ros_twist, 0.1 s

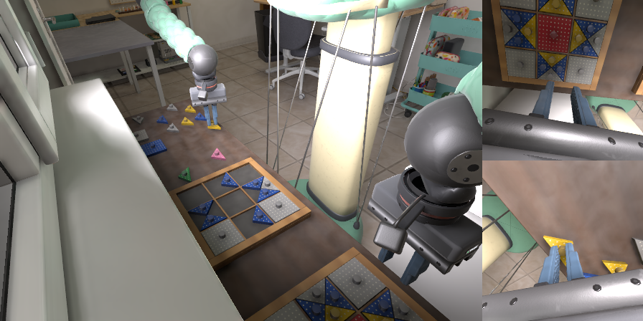R 394 -73 33, 0 0 -100, 97 -24 0, 11. L 361 629 131, 0 0 -100, 0 -100 0, 28. Base. Camera 636 751 502, -30 -74 -60, -90 42 -7

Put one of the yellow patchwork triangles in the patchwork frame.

right_twist: {linear: {x: 0.022, y: 0.098, z: 0.130}, angular: {x: -0.01, y: 0.00, z: -0.44}}
right_gripper: {position: 0.000}
left_twist: {linear: {x: -0.001, y: -0.003, z: 0.003}, angular: {x: 0.00, y: 0.00, z: 0.00}}
left_gripper: {position: 0.028}
cmd_vel: {linear: {x: 0.000, y: 0.000}, angular: {z: 0.00}}
